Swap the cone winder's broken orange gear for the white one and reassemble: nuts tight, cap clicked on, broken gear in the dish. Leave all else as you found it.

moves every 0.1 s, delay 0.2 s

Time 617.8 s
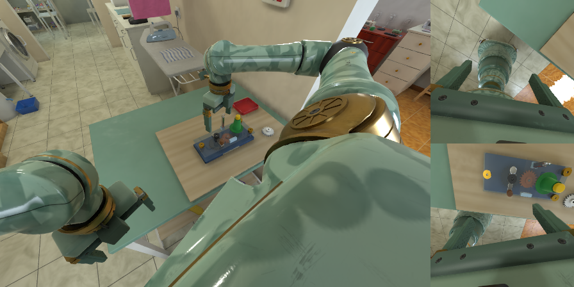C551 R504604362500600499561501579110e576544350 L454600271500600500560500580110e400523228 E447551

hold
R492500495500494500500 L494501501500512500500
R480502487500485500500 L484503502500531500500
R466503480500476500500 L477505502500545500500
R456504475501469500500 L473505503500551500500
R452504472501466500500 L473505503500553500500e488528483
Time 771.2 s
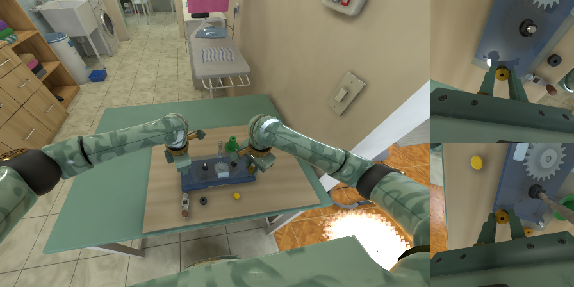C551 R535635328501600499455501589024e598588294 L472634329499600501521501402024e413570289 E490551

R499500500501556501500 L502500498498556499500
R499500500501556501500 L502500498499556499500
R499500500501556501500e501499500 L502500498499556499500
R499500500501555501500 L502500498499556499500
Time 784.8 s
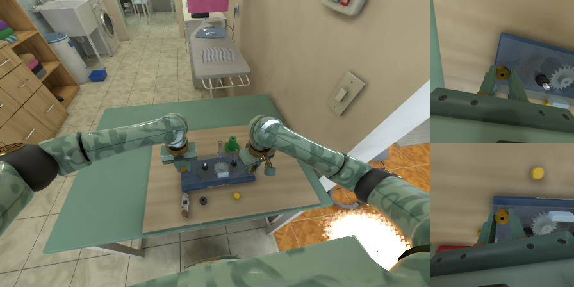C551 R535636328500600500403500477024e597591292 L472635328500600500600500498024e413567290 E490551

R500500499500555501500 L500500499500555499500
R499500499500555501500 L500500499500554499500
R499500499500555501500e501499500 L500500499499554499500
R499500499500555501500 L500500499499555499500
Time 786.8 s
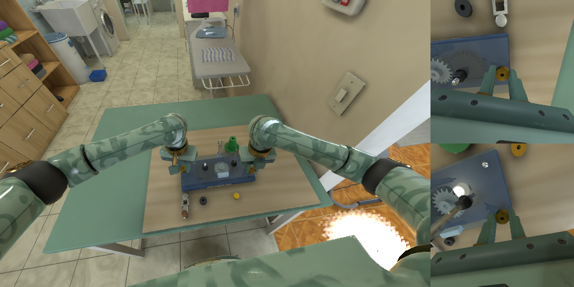C551 R535636328500600500600500499024e599585295 L472635329500600500403500526024e413575287 E490551

R499500499500521500500 L500500499500521500500
R499500499500515501500 L500500499500514500500
R499500500500511501500 L501500500500511499500
R499500499500510500500 L501500500500510499500
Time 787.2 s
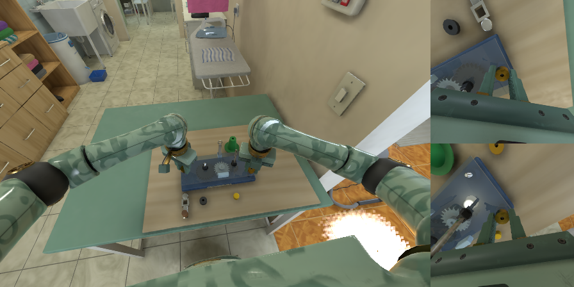C551 R535636328500600500596500471025e600585295 L472635328500600500415500552025e413576286 E490551

R499499499500510500500 L501500499500510500500
R499499499500509501500 L501500499500510500500
R499499500500506501500
hold
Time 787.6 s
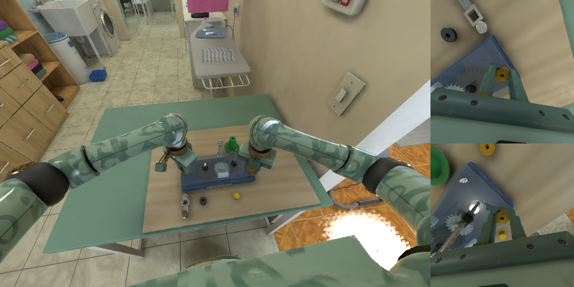C551 R535636327500600500591500458025e600585295 L472635328500600500422500563025e414576286 E490551

L501500499500501499500
hold
hold
R500499500500506500500 L501500499499506499500
R500499500500511500500 L501500499499512499500
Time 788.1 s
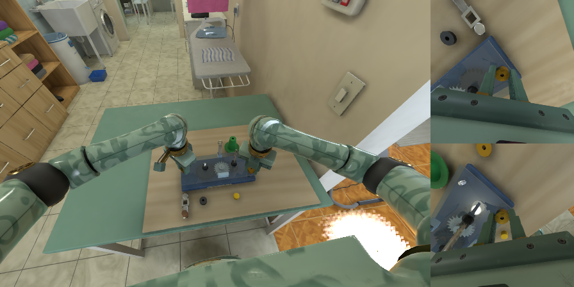C551 R535636328500600500590500456024e600585295 L472635329500600500424500565025e414576286 E490551

R500499500500514500500 L501500499500515499500
R499500500500515501500 L501500499500515499500
R499500500500515501500 L501500499500515499500
R499500499500515501500 L501500499500514500500
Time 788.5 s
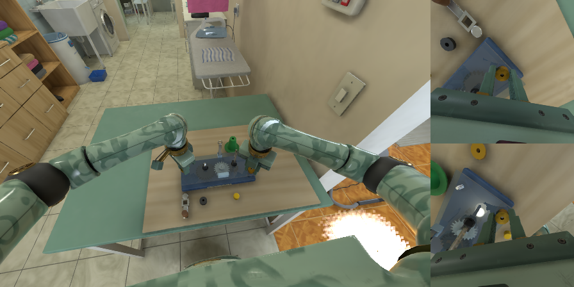C551 R535636328500600500584500446024e600584296 L472635329500600500433500574024e414577286 E490551

R500499500500510500500 L501500499499510500500
R500499500500505500500
hold
hold
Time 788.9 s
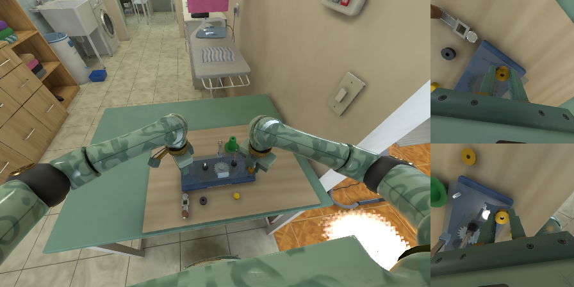C551 R535636328500600500573500432024e600584296 L472635329500600500446500584024e414577286 E490551

R500499500500501500511 L500500499500501499516
hold
R500500499500501500500
hold
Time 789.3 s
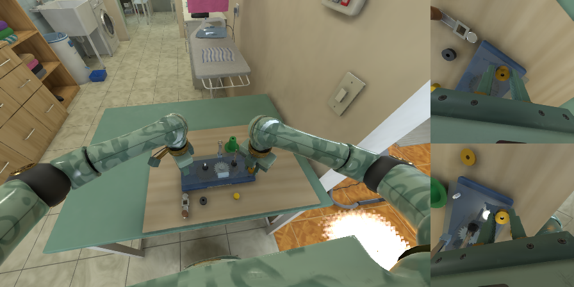C551 R535636328500600500573500431035e600584296 L472635329500600500447500585040e414577286 E490551

R500495499500497500500 L500495499500497500500
R500484500500490500500 L500486499500489500500
R501478503500478500500e501493505 L500483497500476501500
R503479506500463500500e500494504 L500486494500461501500
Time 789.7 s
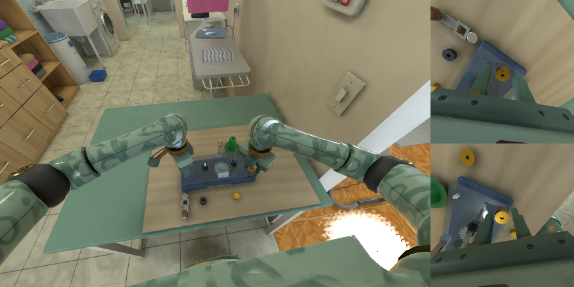C551 R535635328500600500575500433035e600583297 L472633328501600500444501583040e413576286 E490551

R505485511500454500500e499497503 L501492490500452501500
R507492516500450499500e498501502 L502496489500448501500
R508500519500449499500e496505500 L501500488500447501500
R509505520500449499500e495508498 L501500488500446501500
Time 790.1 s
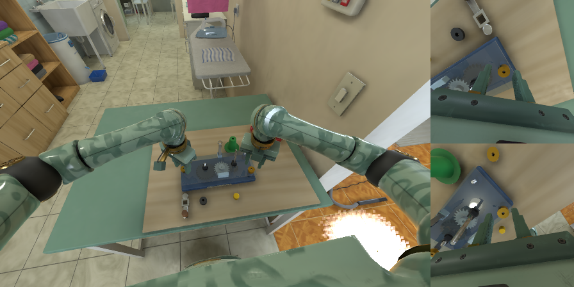C551 R536627331499600500598501481035e600581298 L472629325500600500408500540040e411572288 E490551

R509507519500449500500e494509497 L501501487500447500500
R508509518501449500500e493510497 L501502487500447501500
R508510518501449500500e492509497 L501502488500447501500
R508511518501449499500e491509498 L501503488500447501500e497499499
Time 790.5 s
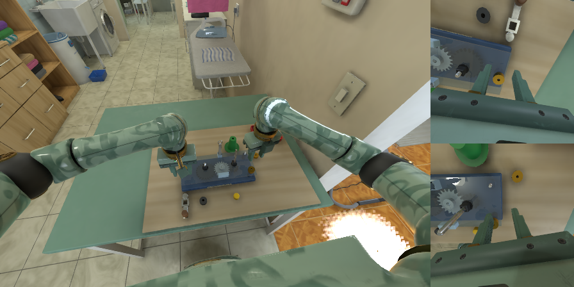C551 R540629339499600499585501552035e598585297 L473629320500600500406500465040e408569287 E490551

R508512518501449499500e491508498 L501503487500447500500
R507513517501449499500e491508499 L502504487500447500500
R507513516501449500500e491507499 L501503488500447501500
R506515514500449500500e491507499 L501504488500447501500
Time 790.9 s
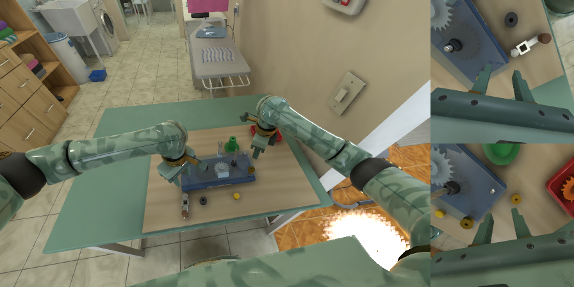C551 R543634347500600499528501596035e594588297 L473630315501600500457500410040e407568287 E490551

R505516512501451499500 L501503488500447501500
R503517508501454499500 L501504488500447500500
R502513504501466500500 L501504488500447500500
R501506501500483500500 L501504488500447501500
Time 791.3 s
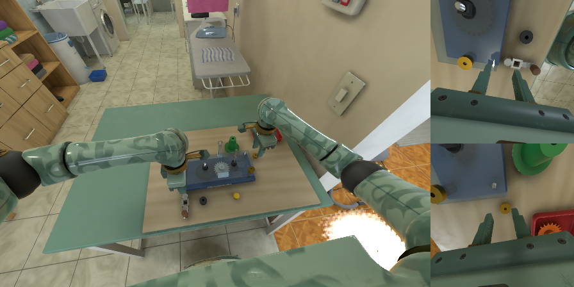C551 R545640352500600499466501594035e591590296 L474632311500600500522500403040e406567287 E490551

L501504488500447501500e500501499
R500499500 L501504488501447501500e499503498
R500500500501500500500 L501505488501448500500
L502505488500449500500
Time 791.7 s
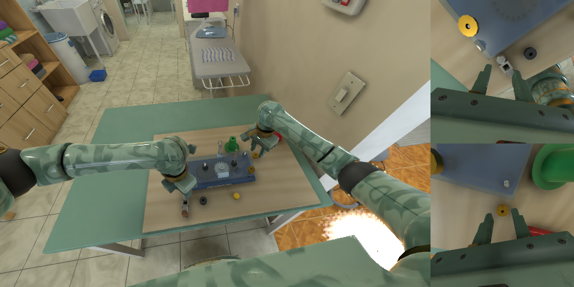C551 R546644353500600499439501579035e590591296 L474634305500600500588500453040e406567287 E490551

L501503490500460500500
L501501495500479500500
L500500499
hold
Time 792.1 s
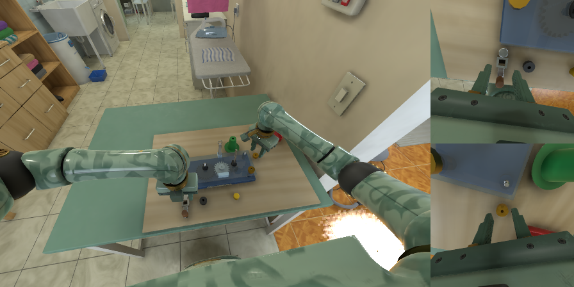C551 R546644353500600500439500579035e590591296 L474636301500600500599500514040e405567287 E490551

hold
L500508500
L500517501
L500524501
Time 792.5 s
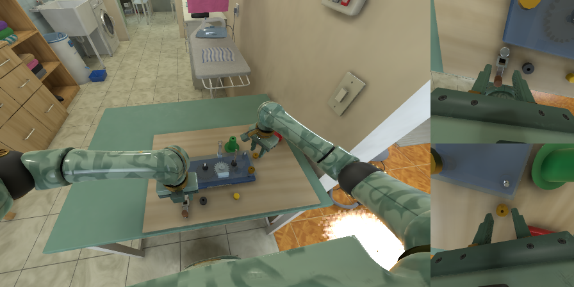C551 R546644353500600500439500579035e590591296 L475636301500600500599500516040e405567287 E490551

L499526500
L499522499
L500515499
L500507500
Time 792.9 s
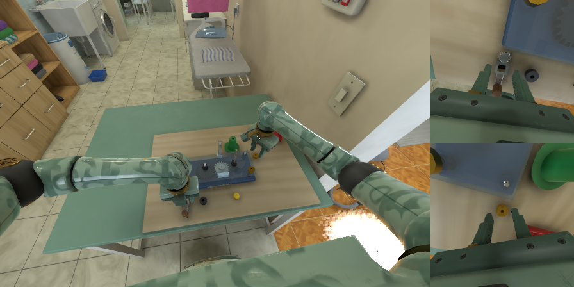C551 R546644353500600500439500579035e590591296 L474646301500600500599500516040e407574284 E490551

hold
hold
hold
L500499500500500500460
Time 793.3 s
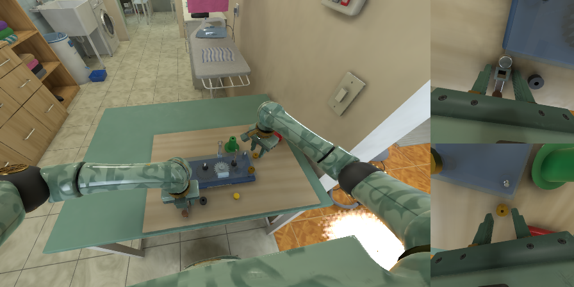C551 R546644353500600500439500579035e590591296 L474649301500600500599500516040e407575284 E490551

hold
hold
hold
L501492500
L502478500
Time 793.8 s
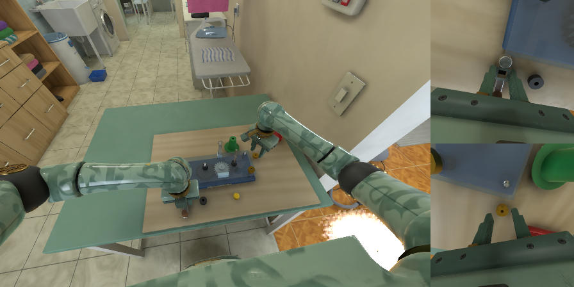C551 R546644353500600500439500579035e590591296 L474649302500600500599500516025e407575284 E490551

L507465504
L514457509
L524459516
L532466523
